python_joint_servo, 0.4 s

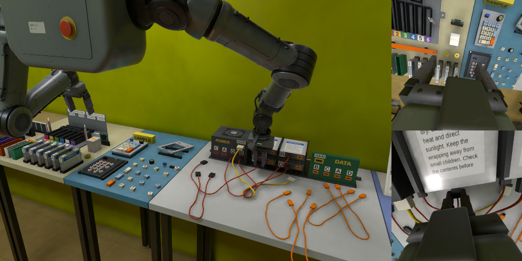R joints 46 54 -80 77 -45 -20 101, 484 -396 49, 21 1 -98, 1 -100 0, 20. L joints -23 1 11 137 38 -102 -46, 305 350 223, 26 0 -97, 0 -100 0, 94. Torso joints 609. Base. Camera -579 -568 593, 85 37 -36, 40 -92 1
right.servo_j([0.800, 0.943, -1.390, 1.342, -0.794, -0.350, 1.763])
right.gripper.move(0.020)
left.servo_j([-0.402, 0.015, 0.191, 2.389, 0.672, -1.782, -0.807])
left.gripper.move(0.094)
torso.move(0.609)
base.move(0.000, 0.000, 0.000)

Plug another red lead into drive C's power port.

right.servo_j([0.823, 0.905, -1.381, 1.286, -0.809, -0.347, 1.752])
right.gripper.move(0.000)
left.servo_j([-0.398, 0.017, 0.189, 2.387, 0.671, -1.783, -0.804])
